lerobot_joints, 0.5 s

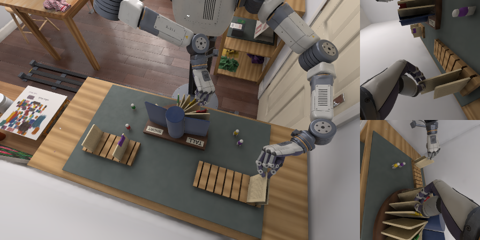R joints 108 7 -114 112 45 -61 68, 496 93 1043, 36 -18 -91, 63 77 10, 3, tips 15 37 124, 24 54 126, 7 55 125, -10 43 56, -22 42 51. L joints 61 57 -61 62 139 -46 -142, 725 382 1040, 86 -10 -50, 7 99 -7, 5, tips 15 -36 125, 24 -57 126, 6 -57 125, -10 -40 66, -21 -39 59. Torso joints 756. Base. Camera 910 128 1678, -43 -13 -89, -27 96 -1
{"right_j1.pos": 108.0, "right_j2.pos": 7.4, "right_j3.pos": -113.7, "right_j4.pos": 112.4, "right_j5.pos": 45.3, "right_j6.pos": -61.2, "right_j7.pos": 68.1, "right_grip.pos": 3, "right_thumb_x.pos": 15.0, "right_thumb_y.pos": 36.8, "right_thumb_z.pos": 124.2, "right_index_x.pos": 24.0, "right_index_y.pos": 54.0, "right_index_z.pos": 126.0, "right_middle_x.pos": 6.9, "right_middle_y.pos": 55.2, "right_middle_z.pos": 125.2, "right_ring_x.pos": -10.3, "right_ring_y.pos": 43.0, "right_ring_z.pos": 55.6, "right_little_x.pos": -21.9, "right_little_y.pos": 41.5, "right_little_z.pos": 51.0, "left_j1.pos": 61.5, "left_j2.pos": 56.5, "left_j3.pos": -61.4, "left_j4.pos": 62.1, "left_j5.pos": 139.0, "left_j6.pos": -46.3, "left_j7.pos": -141.8, "left_grip.pos": 6, "left_thumb_x.pos": 15.4, "left_thumb_y.pos": -36.4, "left_thumb_z.pos": 124.5, "left_index_x.pos": 24.2, "left_index_y.pos": -56.6, "left_index_z.pos": 125.7, "left_middle_x.pos": 6.2, "left_middle_y.pos": -57.1, "left_middle_z.pos": 125.4, "left_ring_x.pos": -9.6, "left_ring_y.pos": -39.9, "left_ring_z.pos": 66.0, "left_little_x.pos": -21.0, "left_little_y.pos": -39.4, "left_little_z.pos": 59.4, "t1.pos": 756.2, "forward.pos": 0.0, "left.pos": 0.0, "turn_left.pos": 0.0}

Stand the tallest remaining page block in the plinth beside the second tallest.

{"right_j1.pos": 108.0, "right_j2.pos": 7.4, "right_j3.pos": -113.7, "right_j4.pos": 112.4, "right_j5.pos": 45.4, "right_j6.pos": -61.2, "right_j7.pos": 68.1, "right_grip.pos": 13, "right_thumb_x.pos": 15.0, "right_thumb_y.pos": 33.2, "right_thumb_z.pos": 123.6, "right_index_x.pos": 23.9, "right_index_y.pos": 61.2, "right_index_z.pos": 125.9, "right_middle_x.pos": 6.7, "right_middle_y.pos": 60.4, "right_middle_z.pos": 125.1, "right_ring_x.pos": -10.3, "right_ring_y.pos": 40.7, "right_ring_z.pos": 60.3, "right_little_x.pos": -21.9, "right_little_y.pos": 40.5, "right_little_z.pos": 54.0, "left_j1.pos": 61.5, "left_j2.pos": 56.5, "left_j3.pos": -61.5, "left_j4.pos": 62.1, "left_j5.pos": 139.1, "left_j6.pos": -46.3, "left_j7.pos": -141.9, "left_grip.pos": 0, "left_thumb_x.pos": 16.8, "left_thumb_y.pos": -52.5, "left_thumb_z.pos": 118.9, "left_index_x.pos": 22.4, "left_index_y.pos": -47.4, "left_index_z.pos": 122.6, "left_middle_x.pos": 5.8, "left_middle_y.pos": -49.2, "left_middle_z.pos": 122.2, "left_ring_x.pos": -9.6, "left_ring_y.pos": -40.4, "left_ring_z.pos": 63.5, "left_little_x.pos": -21.0, "left_little_y.pos": -39.4, "left_little_z.pos": 57.4, "t1.pos": 756.2, "forward.pos": 0.0, "left.pos": -0.1, "turn_left.pos": 0.0}
